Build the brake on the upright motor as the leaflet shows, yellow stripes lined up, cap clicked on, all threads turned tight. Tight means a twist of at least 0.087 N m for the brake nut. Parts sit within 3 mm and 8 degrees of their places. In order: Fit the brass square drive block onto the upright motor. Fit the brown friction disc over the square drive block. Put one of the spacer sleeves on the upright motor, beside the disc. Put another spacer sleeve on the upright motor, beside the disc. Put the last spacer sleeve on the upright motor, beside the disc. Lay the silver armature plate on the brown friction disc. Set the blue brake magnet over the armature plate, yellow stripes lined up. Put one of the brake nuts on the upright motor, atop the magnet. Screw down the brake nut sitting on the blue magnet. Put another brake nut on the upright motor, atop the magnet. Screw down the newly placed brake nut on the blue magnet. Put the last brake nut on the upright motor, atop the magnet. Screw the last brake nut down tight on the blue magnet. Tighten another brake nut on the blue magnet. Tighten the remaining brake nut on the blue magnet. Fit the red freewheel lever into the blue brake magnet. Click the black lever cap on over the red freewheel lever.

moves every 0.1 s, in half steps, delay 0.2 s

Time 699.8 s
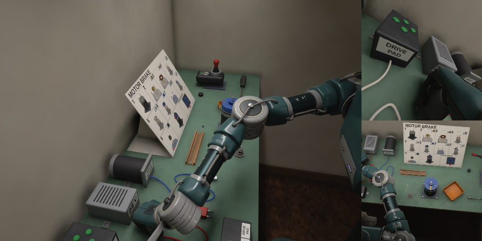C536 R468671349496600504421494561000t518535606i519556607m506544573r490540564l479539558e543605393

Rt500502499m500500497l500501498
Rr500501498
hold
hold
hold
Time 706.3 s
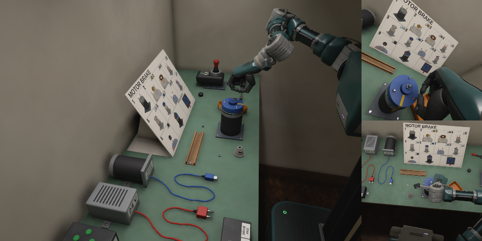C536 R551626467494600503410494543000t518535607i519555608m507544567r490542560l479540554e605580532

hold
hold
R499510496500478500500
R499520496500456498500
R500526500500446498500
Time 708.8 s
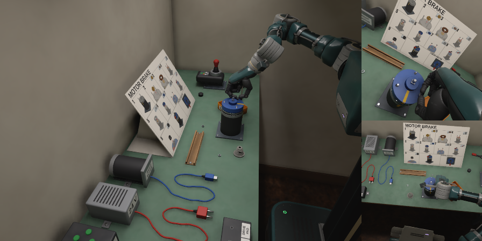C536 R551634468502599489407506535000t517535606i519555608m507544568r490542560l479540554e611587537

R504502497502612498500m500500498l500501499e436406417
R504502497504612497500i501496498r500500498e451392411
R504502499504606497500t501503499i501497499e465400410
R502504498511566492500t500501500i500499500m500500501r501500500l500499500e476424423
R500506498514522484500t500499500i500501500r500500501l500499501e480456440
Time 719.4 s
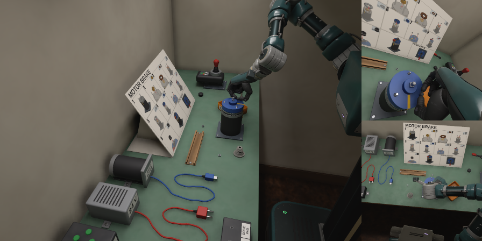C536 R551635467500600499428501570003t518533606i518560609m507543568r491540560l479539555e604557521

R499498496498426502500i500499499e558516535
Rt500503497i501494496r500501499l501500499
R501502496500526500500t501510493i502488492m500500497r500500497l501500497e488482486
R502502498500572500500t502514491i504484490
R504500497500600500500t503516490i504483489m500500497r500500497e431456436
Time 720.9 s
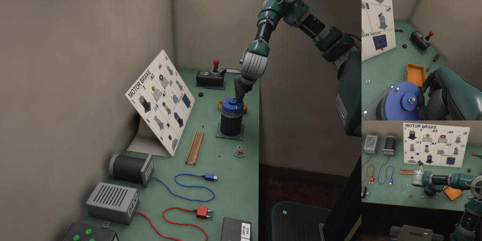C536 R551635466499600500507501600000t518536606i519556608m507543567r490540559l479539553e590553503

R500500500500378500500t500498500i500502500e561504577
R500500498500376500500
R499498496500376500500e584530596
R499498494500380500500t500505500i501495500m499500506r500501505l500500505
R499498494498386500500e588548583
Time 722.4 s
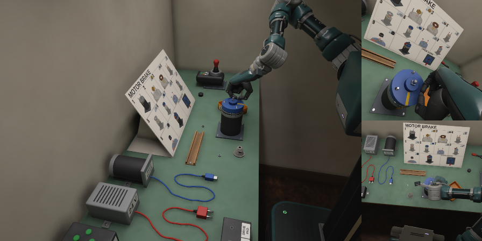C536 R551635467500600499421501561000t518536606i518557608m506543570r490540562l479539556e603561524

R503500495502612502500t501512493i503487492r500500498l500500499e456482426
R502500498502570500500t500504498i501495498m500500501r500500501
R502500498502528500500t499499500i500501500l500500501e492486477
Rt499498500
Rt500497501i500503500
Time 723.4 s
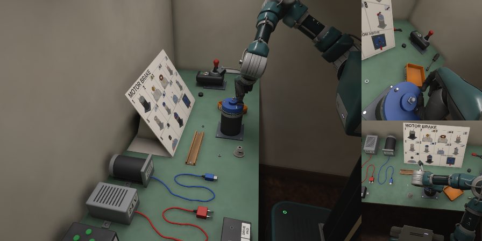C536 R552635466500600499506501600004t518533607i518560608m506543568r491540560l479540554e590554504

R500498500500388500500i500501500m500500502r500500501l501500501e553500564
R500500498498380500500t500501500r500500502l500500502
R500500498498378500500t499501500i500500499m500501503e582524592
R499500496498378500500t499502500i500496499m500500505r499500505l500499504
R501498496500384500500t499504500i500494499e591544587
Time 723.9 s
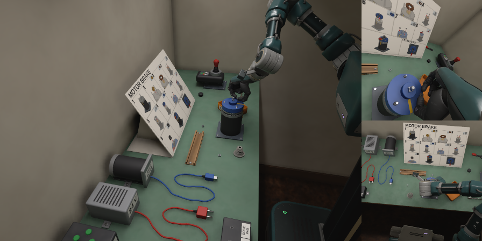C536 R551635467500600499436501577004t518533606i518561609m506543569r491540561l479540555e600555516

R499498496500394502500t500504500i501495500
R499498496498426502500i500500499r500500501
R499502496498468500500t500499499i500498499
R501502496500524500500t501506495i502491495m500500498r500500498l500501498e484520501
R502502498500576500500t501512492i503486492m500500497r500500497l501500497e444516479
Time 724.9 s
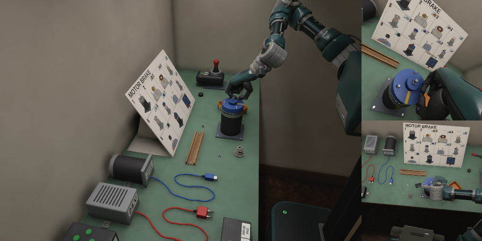C536 R551635467500600499410501544000t516536606i519556607m506543571r490540563l479539557e605564526

R504502497502620502500t504516490m500500497e450472417
R504500497502592500500t502508496i501492496m500500499r500500499e471470434
R504500497502550500500t499500500i499500500m500500502r500500502l501500501
R502500498500488500500t500499500i500501500r500500502
R502502500500426500500t500498500i500502500
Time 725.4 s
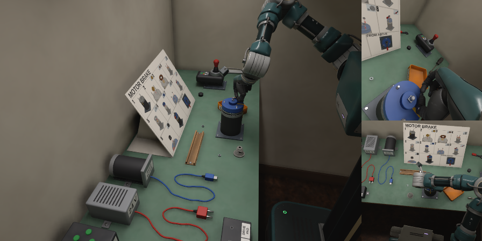C536 R551635466499600499496501600000t516536606i519556608m506543567r490540559l479540553e590555505

R502500500500388500500t500498500e548496557
R502498498500378500500
R499498496500376500500t500499500i500501500e574516585
R497500496500376500500t502500501i499500500m500500505r500500504l500499504
R499498496500382502500t502504500i500495500r500500505l500499505e594540592
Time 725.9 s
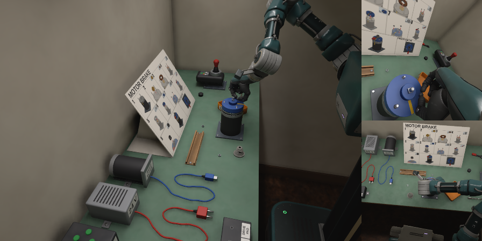C536 R551635467500600499443501582002t516534606i519558608m506543569r490540561l479540555e598554515

R499500496498388502500i500495500
R499498496498410502500t501505500i500501500
R500500498498450500500t501501499i501497498
R501500496500502500500t501507496i502490494m500500498r500501498l500501498e501516508
R501500496500558500500m500500497r500500497e458520489
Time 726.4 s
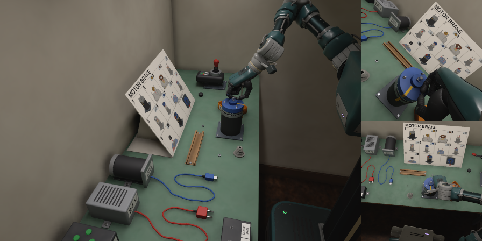C536 R550635467500600500400500496000t518536607i518557609m506543574r490540566l479539559e619564535

R501500496500598500500t500506497i502491496m500500497l501500497
R504500497500618500500t500507496i501491495m500500497r500500497l500500498
R504500497502624500500i501491495m500500497l500500498e405464414
R504500497502626502500t501509495i501490494r500501498l500501498e414462404
R504500497502624502500
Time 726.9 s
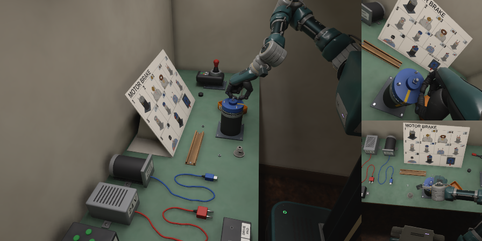C536 R551635467501600499411501546000t517535606i519557609m506543571r490540563l479539557e607565528

R504500497502622500500t502510495m500501498r500501498l500501498e442474416
R504500497502608500500t501507497i501493496m500500499r500500499l500500499e463464423
R503500495504568501500t500502499i500498499m500500501r500500501l500500501
R502500498502514502500t500499500i500501500
R502500500500448500500t500498500i500501500m500500501e520494521
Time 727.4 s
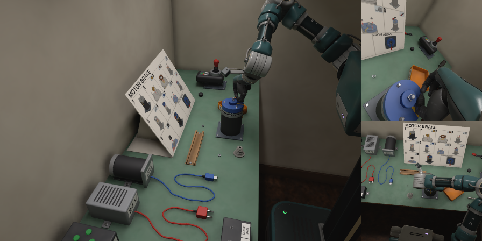C536 R551635467500600499488501599000t517535606i518557608m506544567r490541560l478541554e590556506

R502500500500402498500t500497501i500502500
R502498500500380500500t500498500e558500570
R500498498498376500500t500499500i500503500m500500501l500499500
R499498496498376500500t500501500m500500502r500500502l500499502e584526594
R499498496500380500500t500504500i500495499m500500506r500499504l501499504
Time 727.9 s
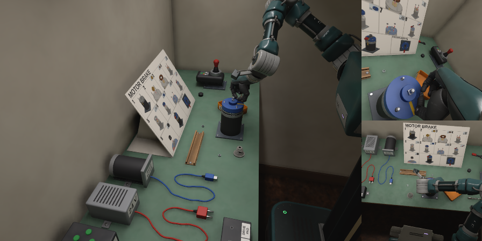C536 R551635467500600499451501587003t517533606i518559609m506544569r490541562l478540556e597554513

R499498496500384502500t500505500e592546583
R499500496498396502500e583536562
R499498496498434502500t501500500i500500499l500500501e551512530
R499498496498482500500t501504497i501493496m500500499r500501499l500500499
R501500496500536498500t501508494i502489493m500500497r500500497l500500497e480478479
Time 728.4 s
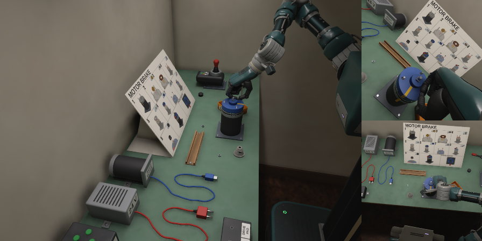C536 R551635467501600500400501501000t517536606i518557609m507543574r491540566l479539559e618563534

R502500498500578500500t501507495i502491495
R504500497502604500500t501508495i502490495m500500497r500500497e426456433
R504500497500616500500t501509495m500500497r500500497l500500498e416456416
R504500497502624502500t501510495i502489495m500500497l500501498
R504500497502626502500i502489494m500500497r499501498l500501498e418478406
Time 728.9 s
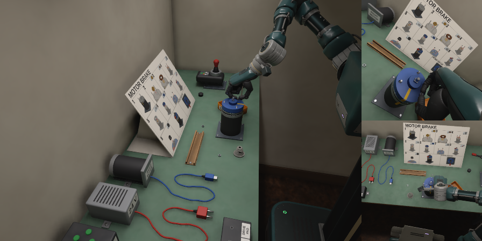C536 R551635467501600499406501535000t517536606i519557608m507544571r491540563l479539557e611556526

R504500497502624500500t502511494m500500497l500501498
R504500497502622500500r500501499
R504500497502590500500t501506497i501494497m500500499e462508453
R502500498502542500500t499500500i501500500m500500502r501499501l500500501
R502500498t500499500i501501500r500499501
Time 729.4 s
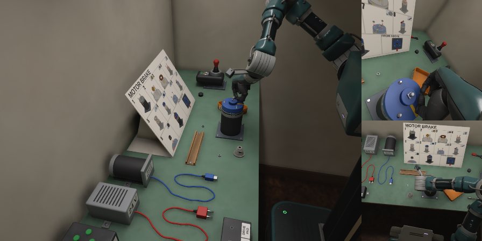C536 R551635466500600499487501599000t517536606i519556608m507544567r490541560l478540554e592552505

Rt500498500i500502500
Rt500497500i500503500
Rt500496501i499503500
Rt500499500m500500501r500500501l500499501
R502498498500472500500t500501500m500500502r500500502l500500501
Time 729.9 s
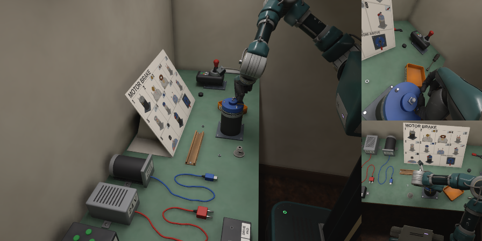C536 R551635466500600499505501600002t517534606i519558608m507544569r490540560l478540555e590552502

R502500498500428500500
R502500500498396500500m500500502r500500502l501500502e548496559
R502498500498382500500m500500503r500500502
R500498498500378500500t501500500r500500502l500500502e573518588
R499500496500378500500i500499500m499500503r500500503l500499503
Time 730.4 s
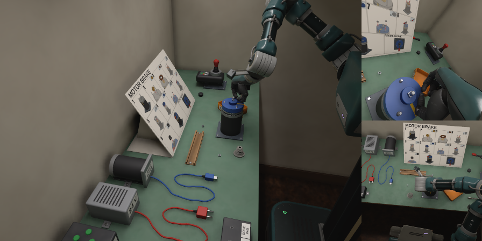C536 R551635467500600499463501593003t517534606i518560608m507544571r490540562l478540556e596551509

R499500494498382500500t500504500i500495500e590544593
R499498496498388500500
R499498496498410502500t500504500i500497499
R499500496498450502500t500498500
R499500496498502500500t501504497i502492495m500500499r500500499l500500499e501516508
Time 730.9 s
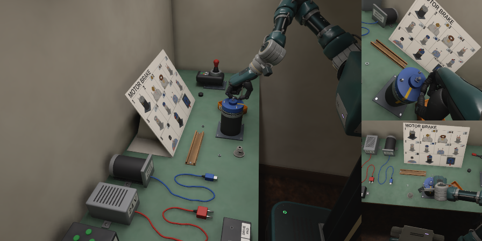C536 R551635467501600500402501521001t517535606i518558609m506543574r490540566l478539560e616559531

R501500496500558500500t501507495i502490494m500500497r500500497l501500497e458518489
R504500497500598500500t501507497i502492496
R504500497500618500500t501508496i501491495m500500497r500500497
R504500497502624500500m500500497r500500497l500501498e403468414
R504500497502626500500t501509495i501490494m500500497e414464404
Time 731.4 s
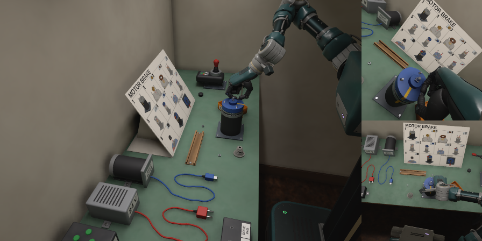C536 R551635467501600499404501526000t517535606i519557608m506543572r490540564l479539558e612564531

R504500497502626502500i502490494m500500497r500501498l500501498e427472408
R504500497502622502500t501510495i502489494l500501498e441486420
R504500497502606500500t501507496i501493496l500500499e458482430
R504500497502566500500t500502499i500498499m500500501r500499500l500500501
R502500498502514500500t500499500i500501500r500499501
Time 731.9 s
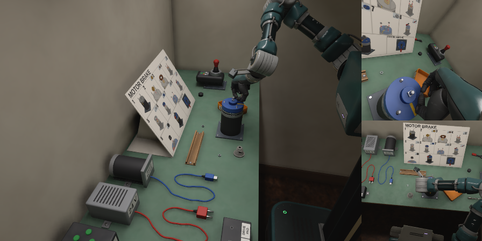C536 R551635466499600499479501598000t517536606i518557608m506543568r491541561l479540555e592556509

R502500500500450500500t500498500i500502500e519494519
R500500500500402500500
R502498500500380500500e558500570
R500498498500376500500i500501500m500500501
R499498496500376500500m500500502r500500502l500500501e584526592
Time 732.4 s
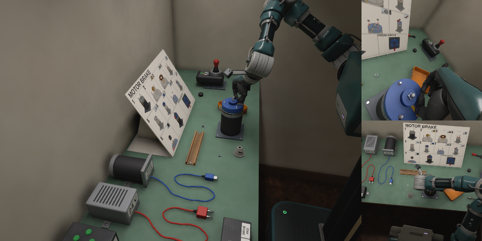C536 R551635467500600499471501596002t517534606i518559608m506543568r491540561l479540556e594554509

R499500496498380500500t500503501i500495500m500500506r499500505l500499504
R499498496498386500500t500504501e590546585
R499498496498398502500i500494499
R499498496498434502500t500501500i500500499
R499500496498478500500t501504496i502493495m500500499r500501499l501500499
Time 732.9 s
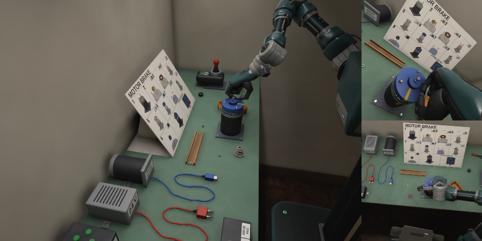C536 R551635467501600499404501529001t517535606i518558609m506543572r490540565l478540558e614561531

R501502496500536500500t501508494i502489493m500500497r500500497l501500497e473522496
R501500496500584500500t501506496i502491496e437512474
R504500497500612500500t501507496i502491496m500500497r500500497
R504500497502622500500t502508496m500500497r500501497l500500498
R503500495502626500500i501491495m500500497e408462405
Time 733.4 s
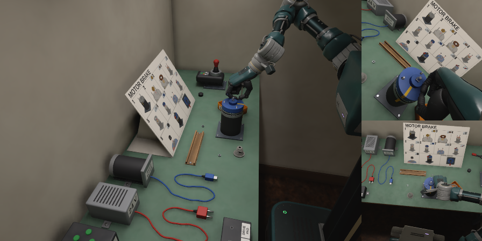C536 R550635467501600499402501518000t517536606i518556608m506543572r490540564l479539557e614566533

R503500495502626502500t502509495i501490494m500500497r500501498l500501498e420466405
R503500495504624501500e432482416
R503500495502618500500i502491494m500501499r500501499e453472418
R504500497502584500500t501504498i501496498e476468439
Rt500499500i500501500m500500501r500500501l500499501
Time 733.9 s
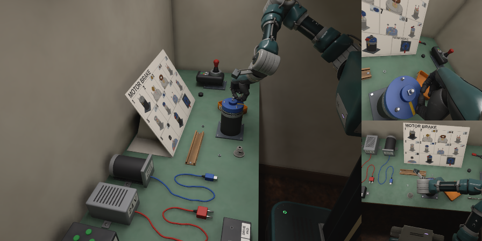C536 R551635467499600499461501592000t517536606i518556608m506543568r490541561l478540555e592559512

R502500498500474500500
R500500500500418500500t500497500i500502500
R500498500500386500500i500502500e552496561
R500498498500378500500
R501500496500378500500i499503500m500500502r500500501l500500501e577518589
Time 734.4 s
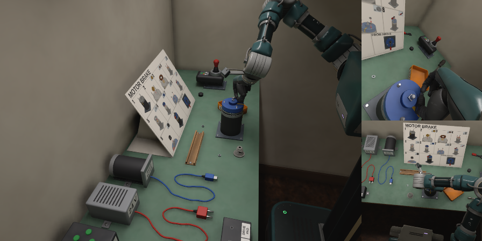C536 R551635466500600499490501599000t517535606i519557608m506543568r490541561l478540555e592554508

R499500496498378500500t500501501i500498500m500500506r500499505l501500504
R499498496498382500500t500504501i500495500e593544590
R500498498498390502500
R499498496500418502500t500504500i500500499l500500501
R499500496500458502500t500499499i500498498
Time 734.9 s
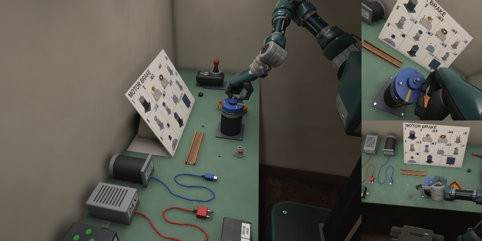C536 R551635467501600499404502527002t517534607i518558609m506543573r490540565l479539559e612560529

R501502496500514500500t501505496i502491495m500500499r500501498l500500499e491518506
R501502496498568500500t500503497i501493497m500500497r500500497l500500497e451520486
R504502497500604498500
R504502497500620500500t501504498m500500497r500500498
R504502497502626500500t501505498r500501498e404460408
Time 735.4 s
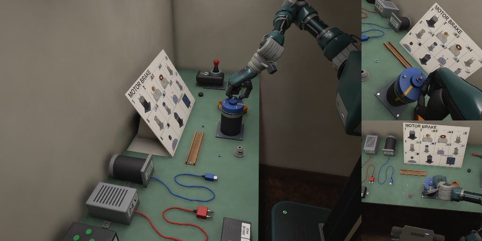C536 R550635467500600500400500502000t517535606i519557608m506543574r490540565l479539559e616566534

R506500497502626500500i501493497m500500498l501501499e416462404
R506500497502624500500t502506497i501492496r500501498e429478412
R506502497502622500500e446474415
R503500495502600500500t501504498i501495498e466468428
R503500495502554502500t499501500i500499500m500500501r500500501l500499500
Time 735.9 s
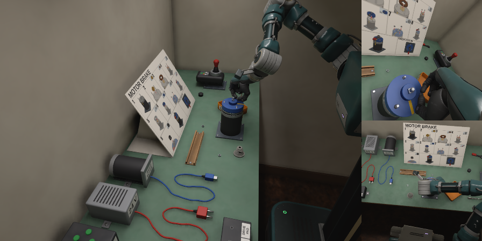C536 R551635467500600498462501593000t517535606i518557608m506543569r490541562l479540556e594559513

Rt499499500i500501500l500499501
Rt500498500i500502500
Rt500497500i500503500
Rt500497500i500503500
Rt500499500i499504499m500500501r500499501
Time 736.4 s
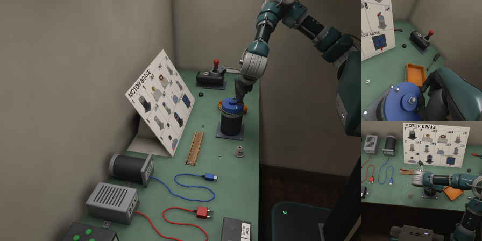C536 R552635466499600499506501600001t517534606i518557608m507543570r490541562l479539557e590555504

R500498498502480500500t500501500i499501499m500500502r500500502l500500502
R500500500500436498500m500500503
R500500500500400498500i500499500r500500502e545492554
R502498502500384500500l500500501
R500498498500380500500m500500501r500499501
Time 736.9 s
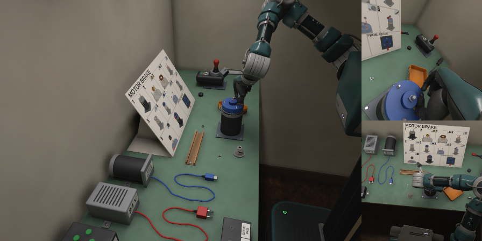C536 R551635466499600500495500600004t517533606i518561608m507543571r490541564l479539558e591555507

R499500496498378500500r500500501e586530596
R499500496498380500500t501504500i501495500
R499498496498386502500e590546579
R499498496498404502500i500495500
R499498496498442502500t500500501i499500500
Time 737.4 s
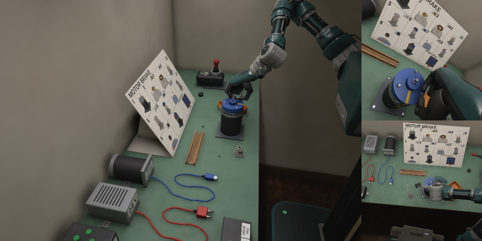C536 R551635467501600499411501545003t517534606i518561608m507543574r490540565l478539559e611559528

R499500496500490500500t500502498i501496497e508518513
R501500496500546500500i501495497m500500498r500500498l501500498e464524492
R502500498500590500500t500504497i501494497m500500497r500500497
R504500497500616500500l501500497
R504500499502624500500t501505498m500500497r500500498l500501498
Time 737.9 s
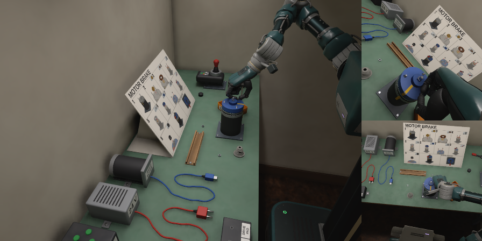C536 R550635467501600500400501496000t518536606i519557608m507543574r490540566l478539559e617566535

R504500497502626500500t501506497i501493497r499501498e410466407
R504500497502626502500t501507497e423472409
R504500497504622501500i502492496m500501499r500501498l500500499e439472412
R504500497502612500500t501506497i501494497r500500499e459468421
R504500497502576500500t500502499i500498499m499500500r500499500
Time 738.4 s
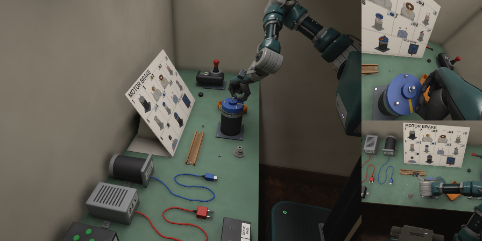C536 R551635467500600498445501584000t517536606i518557608m507543569r490541562l479540556e595560515

R504500497502526500500t500499500i499501500m500499501r500500501l500500501e493490481
R502500500500460500500t500498500i500502500r500500501
R502500500500408500500t500498500e537492543
R502500500500382500500t500498500
R500498498500378500500t500500501i499502500m500500501r500500501e568508580
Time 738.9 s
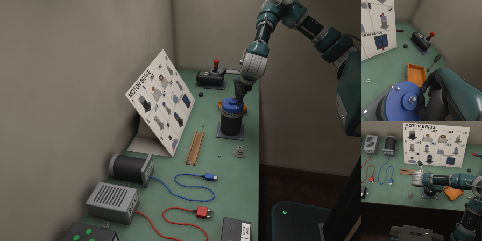C536 R551635466500600499495501600000t517535606i518557608m507543569r490541562l478540556e590555506

R497498496500378500500m500500502r500500502l500500501
R499498496500378500500t500502501i500497500m499501505r500499504l501499504e590536595
R499500496498384500500t500505500i501495500
R499498496498394500500i501495500e584548572
R499498496498426502500t500501500i500500499
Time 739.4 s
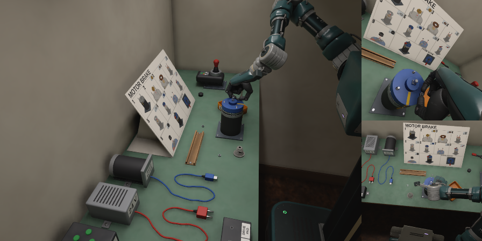C536 R551635467501600500410501543002t517534607i518560608m507543572r490541564l478540557e608559526

R499500496498466502500t501502498i501495497m500500499r500500499l500500499
R499502496500524500500m500500498r500501498l500500498e482522501
R501500496500578500500m500500497e442516479
R504500497500610500500t500504498r500501498l500500498
R504500497500620500500i500495498m500500498r500500498l500501498
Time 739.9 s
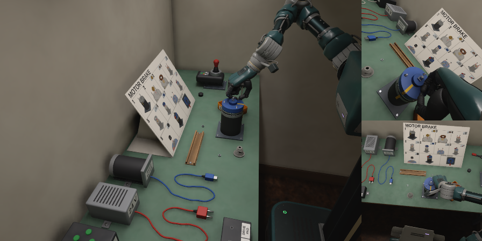C536 R551635467501600500400501497000t518536606i519557608m506544573r490540565l479539559e618566535

R504500499502624500500t500505497i500494497m500500498r500500498e409458409
R504500499502626500500t501506497i501494497m500500498r500500498e418462404
R504500499504626501500i501493497m500500498l501500499e429476412
R506500497504620499500t501507497e450470415
R504500497502590500500t500503498i500497498l500500499e472470436
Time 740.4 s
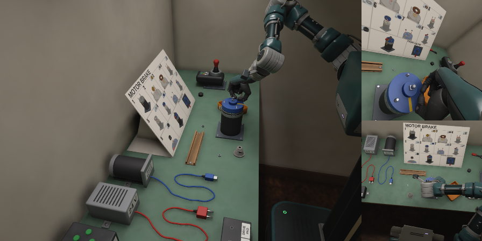C536 R551635467500600498447502585000t518536606i518557608m506544570r490541562l478540556e596560517

R504498497502548500500t499500500i500501500m500500501r500500501l500500501
R504500499500486500500t500499500
R500500500500424500500t500498500i500502500l500500501
R500500500500388500500e548496559
R500500500500378500500
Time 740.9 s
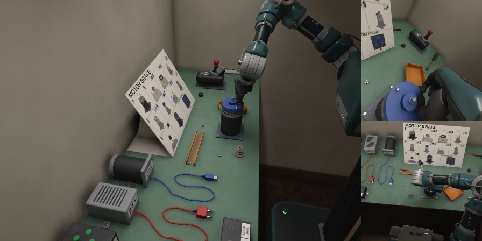C536 R551635466500600500502500600000t517536606i518557608m506544570r490541562l479540556e590555505

R500498498500376500500t500499500e579514587
R499498496498376500500i500499500m500500503r500499502l500499502
R499498494498380500500t500505501i500495500m500500504r500499504l501499503e593542590
R499498494498388500500t500505501
R499498494498410502500t500504500i500500499m500500502
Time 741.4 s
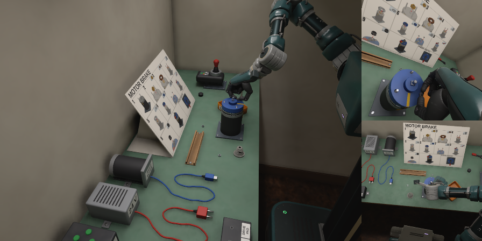C536 R551635467501600499414501551003t517533606i518559608m506544570r490541563l478540557e607558524

R499500496498448502500t501501498i501496497
R499500496500500502500t500502497i501494496m500500499r500501498l500500499e501518508
R501500496500558500500m500500498l500500498e458520489
R504500497500598500500t500503498m500500497r500500497
R504500497500616502500t501504498m500500497r500500497l500501498
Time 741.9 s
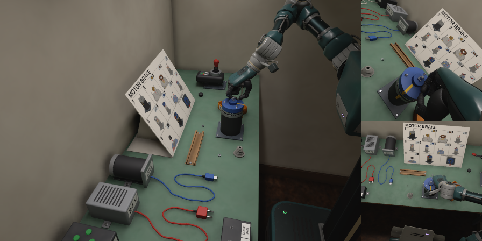C536 R550635467501600500400501494000t518535606i518557608m506544574r490540566l479539559e619566536

R504500497502622502500t502505498i501494498l500501498e405460412
R504500497502626500500t502506497i501494497m500500498e414460404
R506500497502626500500i501493497r499501499l500500499e425474411
R506500497502622500500t501507497m500500498r499501499l500500499e444470414
R506500497504604499500t501505498i501495498m500500499r500500499e462468425
